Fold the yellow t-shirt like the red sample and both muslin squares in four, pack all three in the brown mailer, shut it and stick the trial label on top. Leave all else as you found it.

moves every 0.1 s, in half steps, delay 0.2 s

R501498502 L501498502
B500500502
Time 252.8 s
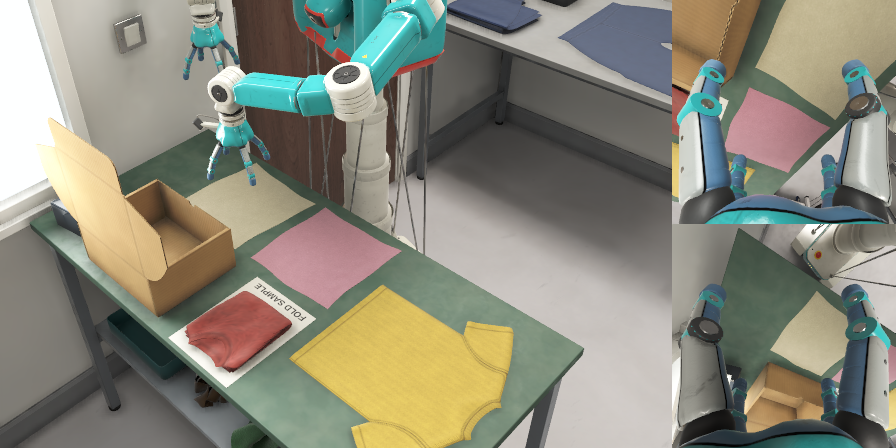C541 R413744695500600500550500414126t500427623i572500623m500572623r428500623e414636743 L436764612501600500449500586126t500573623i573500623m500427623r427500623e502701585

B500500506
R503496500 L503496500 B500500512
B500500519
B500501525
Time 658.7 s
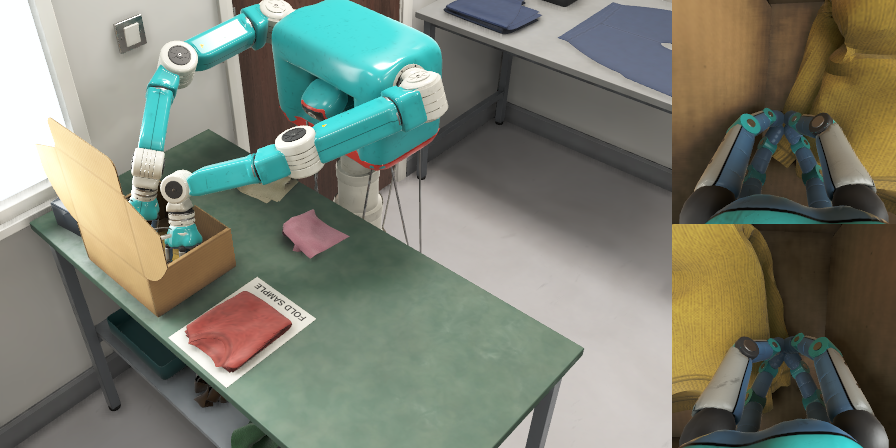C541 R369812601474594480496520598000t500494622i507500621m500506621r494500622e395732678 L403811568500590457400497494004t500509624i509500624m500491624r491500624e474744596

R501496502500500500500 L501496502
Rt500498501i502500502m500502502r498500502 Lr499500500
Rr497500502
Rm500501501 L503498500
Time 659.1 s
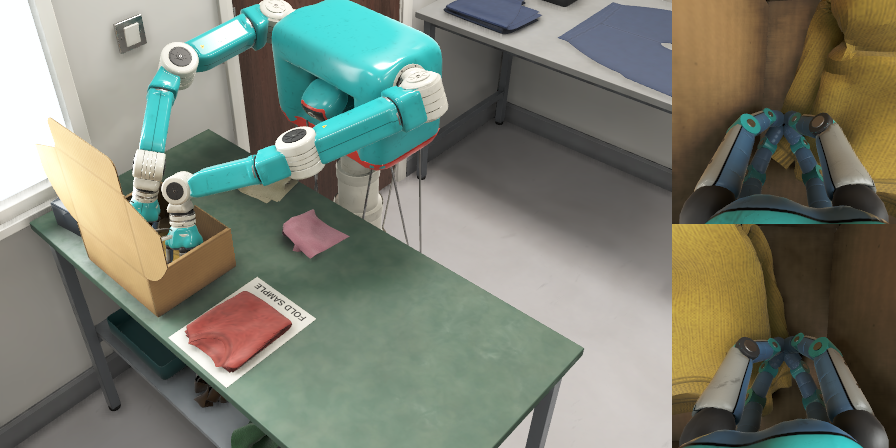C541 R369812601474594480496520598000t500494622i507500621m500507621r494500622e395732677 L403812568499590457400497494004t500509624i509500624m500491624r492500623e474745596

hold
hold
hold
hold
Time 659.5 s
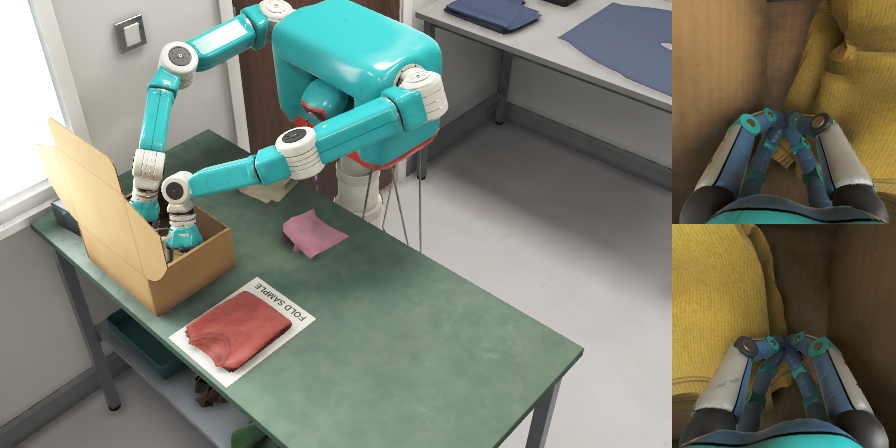C541 R369812601474594480496520598004t500491623i509500623m500509623r491500624e395732677 L404812568500590457400497494004t500509624i509500624m500491624r492500623e474745596

R500500500
L502500499
R503498500
Rr499500500 L501498502
L501498502r500500501
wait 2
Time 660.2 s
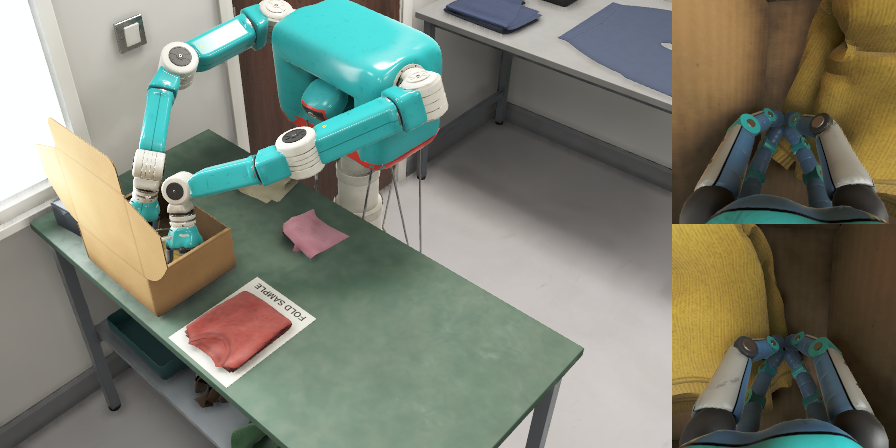C541 R369812601474594480496520598004t500491623i509500623m500509623r492500623e395732677 L404812568500590457400497494004t500509624i509500624m500491624r492500623e474745596

R501498502502500499500
R504500502 L505498504502500499500
R508500504503500498500r501500500 L506500505503500498500
R509498506504500495500r500500501 L507500507505500497500r499500500
R510500508504500495500r499500500 L507500510506500498500
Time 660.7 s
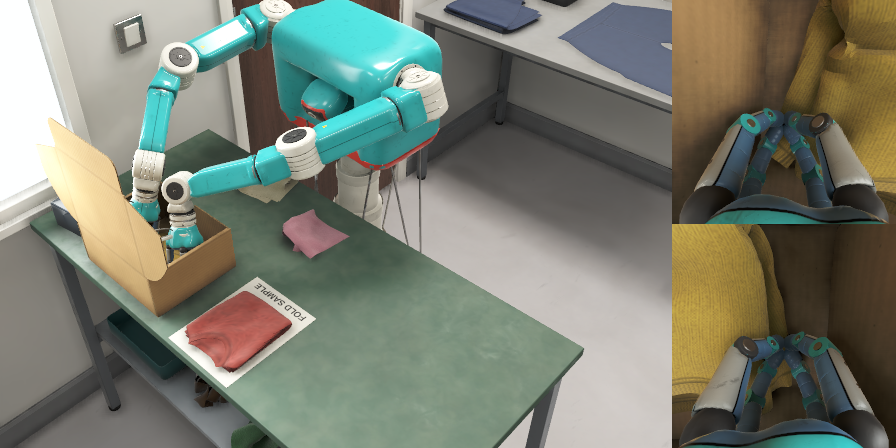C541 R369812601475595481496519598004t500491623i509500623m500509623r492500623e395733677 L404812568500591458400497494004t500509624i509500624m500491624r493500623e474745595

R509500509504500495500r499500500 L507500510506500498500r498500501
R510500508504498495500 L510500510507500495500
R510502508504500495500 L510502510507500495500r497500501
R510502508505500497500r499500501 L509502509506500498500t500499499
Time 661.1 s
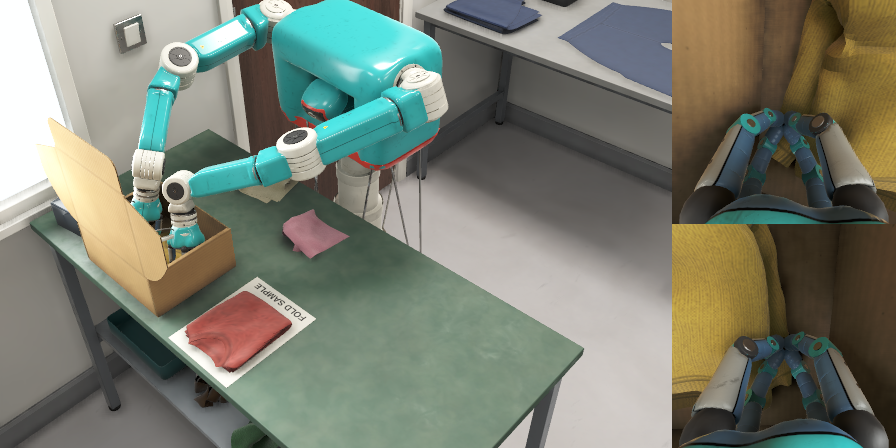C541 R371813603479596484497516599004t500491623i509500623m500509623r492500623e395733677 L405812570502592462400499494004t500509624i509500624m500491624r493500623e474745594

R510502508505500497500 L509502509506500498500r497500502
R507500507 L506500508505500497500r496500502
hold
Rm500500501
